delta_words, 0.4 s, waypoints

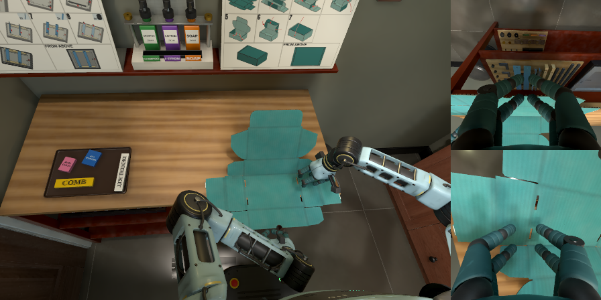R 353 804 319, -16 99 -1, -96 -16 -22, 30, tips 19 -23 131, 19 23 131, -19 23 131, -19 -23 131. L 207 850 121, -5 87 49, -100 0 -10, 6, tips 19 11 131, 19 -11 131, -19 -11 131, -19 10 131. Base. Camera 1637, 5 88 47, 100 -6 0

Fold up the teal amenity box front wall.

R left 90 down 36 near 4 cw 7 tipright 9 open 1t500500500i500500500m500500500r500501500 L left 3 down 44 away 20 tipaway 11 tipleft 1 open 1t500501500i500500500m500500500r500500500 B500500500
